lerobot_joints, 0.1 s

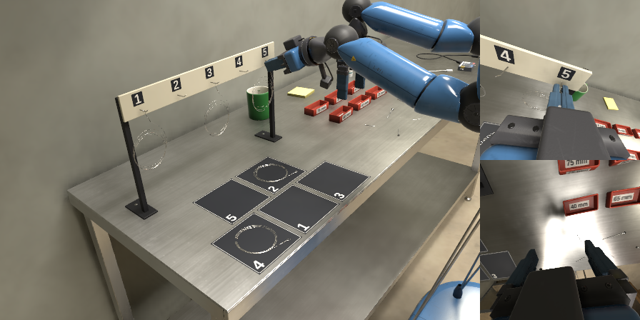R joints -22 22 86 0 -109 22, 529 -33 132, 0 0 -100, 0 -100 0, 94. L joints -4 3 107 -2 -42 10, 655 176 243, 93 -5 -37, 0 -99 14, 5. Torso joints 795. Base. Camera 2 996 553, 61 -62 -49, -74 -67 -7
{"right_j1.pos": -22.1, "right_j2.pos": 22.4, "right_j3.pos": 86.4, "right_j4.pos": 0.0, "right_j5.pos": -108.7, "right_j6.pos": 22.1, "right_grip.pos": 100, "left_j1.pos": -4.4, "left_j2.pos": 3.4, "left_j3.pos": 107.0, "left_j4.pos": -1.8, "left_j5.pos": -42.2, "left_j6.pos": 10.3, "left_grip.pos": 5, "t1.pos": 795.5, "forward.pos": 0.0, "left.pos": 0.0, "turn_left.pos": 0.0}

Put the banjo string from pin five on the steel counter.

{"right_j1.pos": -22.1, "right_j2.pos": 22.4, "right_j3.pos": 86.4, "right_j4.pos": 0.0, "right_j5.pos": -108.7, "right_j6.pos": 22.1, "right_grip.pos": 100, "left_j1.pos": -4.4, "left_j2.pos": 3.4, "left_j3.pos": 107.1, "left_j4.pos": -1.8, "left_j5.pos": -42.2, "left_j6.pos": 10.3, "left_grip.pos": 7, "t1.pos": 795.5, "forward.pos": 0.1, "left.pos": 0.1, "turn_left.pos": 0.0}
